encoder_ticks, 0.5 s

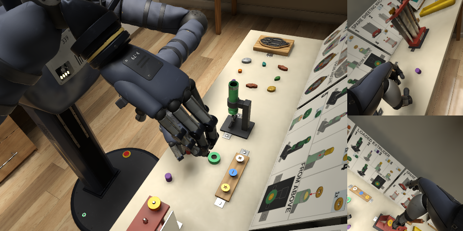R joints 106 40 -69 93 -105 97 -131, 578 -188 1194, 0 0 -100, 100 0 0, 96, tips 15 -12 123, 21 106 124, 4 106 125, -13 107 122, -28 104 102. L joints 69 24 -83 115 44 -72 51, 458 -45 876, 0 0 -100, -77 64 0, 15, tips 17 -26 106, 17 -68 108, 6 -43 74, -10 -40 66, -21 -39 60. Torso joints 650. Camera 736 -403 1489, -41 56 -72, 88 45 -15
3257,2505,1258,3108,849,3156,559,96,15,-12,123,21,106,124,4,106,125,-13,107,122,-28,104,102,2833,2322,1106,3354,2545,1228,2633,15,17,-26,106,17,-68,108,6,-43,74,-10,-40,66,-21,-39,60,650

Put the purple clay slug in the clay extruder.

3256,2506,1258,3108,849,3156,558,96,15,-12,123,21,106,124,4,106,125,-13,107,122,-28,104,102,2834,2293,1105,3332,2540,1221,2638,15,16,-26,106,17,-68,108,6,-43,73,-10,-40,65,-21,-39,60,650
